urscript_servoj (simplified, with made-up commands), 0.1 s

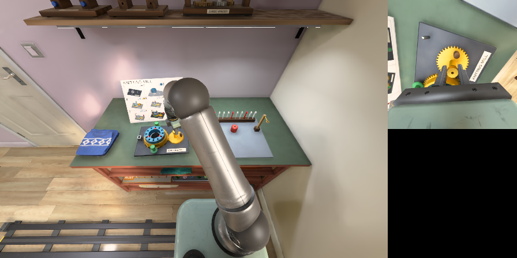R joints -38 41 -13 95 12 46 84, 528 267 85, 0 0 -100, -90 -44 0, 26. Torso joints 517. Base. Head 0 50. Camera 9 150 724, 64 0 -77, 0 -100 0
servoj([-0.6638, 0.7094, -0.2284, 1.6509, 0.2058, 0.8039, 1.4599])
rq_move(195)
set_torso([0.517])
set_base([0.000, 0.000, 0.0000])
set_head([0.0016, 0.8728])

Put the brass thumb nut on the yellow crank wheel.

servoj([-0.7423, 0.7214, -0.3384, 1.6598, 0.3060, 0.8122, 1.8295])
rq_move(201)
set_base([0.000, 0.000, 0.0001])
